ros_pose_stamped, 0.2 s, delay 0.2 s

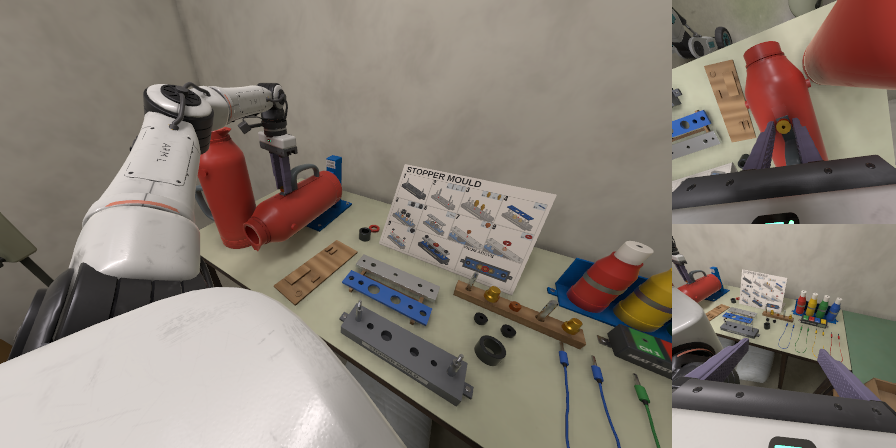R 164 -332 458, 71 46 -53, 52 -85 -4, 128. L 377 715 224, 0 0 -100, -16 99 0, 33. Base. Head 54 35. Camera 121 71 546, 48 66 -57, 81 -59 0
right_pose: {position: {x: 0.1641, y: -0.3318, z: 0.4582}, orientation: {x: -0.845, y: -0.227, z: -0.461, w: 0.148}}
right_gripper: {position: 0.1280}
left_pose: {position: {x: 0.3773, y: 0.7148, z: 0.2240}, orientation: {x: -0.082, y: 0.997, z: -0.002, w: 0.002}}
left_gripper: {position: 0.0328}
base: {forward: 0.0000, left: 0.0000, turn_left: 0.000}
head: {pan: 0.943, tilt: 0.612}

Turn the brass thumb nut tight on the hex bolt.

right_pose: {position: {x: 0.1647, y: -0.3320, z: 0.4580}, orientation: {x: -0.845, y: -0.227, z: -0.461, w: 0.149}}
left_pose: {position: {x: 0.3780, y: 0.7147, z: 0.2238}, orientation: {x: -0.188, y: 0.982, z: -0.002, w: 0.001}}
left_gripper: {position: 0.0208}
base: {forward: -0.0001, left: -0.0001, turn_left: 0.000}
head: {pan: 0.941, tilt: 0.611}
